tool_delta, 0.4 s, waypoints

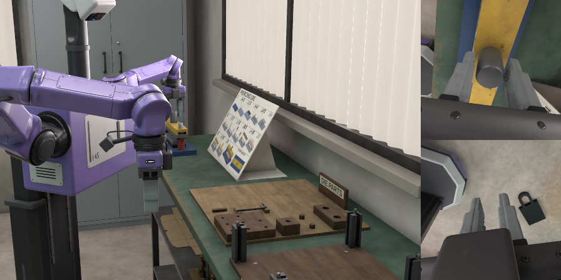R -127 416 1079, 0 100 0, 13 0 -99, 22. L -159 475 2294, 0 100 0, 93 0 36, 40. Base. Camera 1404, 0 25 97, 100 0 0

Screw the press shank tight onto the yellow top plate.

R500500500500500501500 L500500500500500500460
